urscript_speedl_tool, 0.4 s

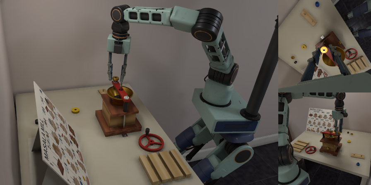R -39 571 1127, 0 100 0, 100 0 -5, 38. Camera 783, 6 50 87, 99 -11 0

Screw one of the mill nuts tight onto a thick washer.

speedl(in_tool([0.001, -0.002, 0.000, -0.01, -0.01, -2.23]), a=5)
rq_move(185)
